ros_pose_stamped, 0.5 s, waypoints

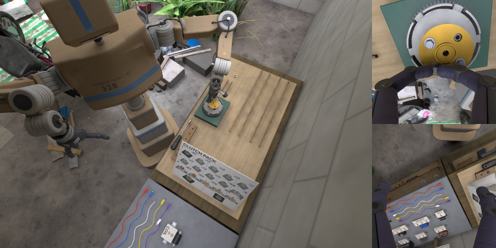R 340 -227 1274, 0 0 -100, 0 100 0, 126, tips 0 -74 146, 0 74 147. L 265 438 956, 0 0 -100, 35 -94 0, 4, tips 0 12 130, 0 -9 131. Base. Camera 714 34 1961, -35 16 -92, 49 87 -4
right_pose: {position: {x: 0.3398, y: -0.2272, z: 1.2740}, orientation: {x: 0.000, y: -1.000, z: 0.000, w: 0.001}}
right_gripper: {position: 0.1261}
right_thumb: {thumb_x: 0.0000, thumb_y: -0.0744, thumb_z: 0.1461}
right_index: {index_x: 0.0000, index_y: 0.0736, index_z: 0.1467}
left_pose: {position: {x: 0.2651, y: 0.4379, z: 0.9564}, orientation: {x: -0.984, y: -0.178, z: 0.002, w: 0.001}}
left_gripper: {position: 0.0041}
left_thumb: {thumb_x: 0.0000, thumb_y: 0.0121, thumb_z: 0.1301}
left_index: {index_x: 0.0000, index_y: -0.0086, index_z: 0.1312}
base: {forward: 0.0000, left: 0.0000, turn_left: 0.000}

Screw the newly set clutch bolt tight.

right_pose: {position: {x: 0.3400, y: -0.2277, z: 1.2738}, orientation: {x: 0.000, y: -1.000, z: 0.000, w: 0.001}}
left_pose: {position: {x: 0.2668, y: 0.4355, z: 0.9556}, orientation: {x: -0.968, y: 0.252, z: 0.003, w: 0.002}}
left_gripper: {position: 0.0000}
left_thumb: {thumb_x: 0.0000, thumb_y: 0.0027, thumb_z: 0.1240}
left_index: {index_x: 0.0000, index_y: 0.0079, index_z: 0.1209}
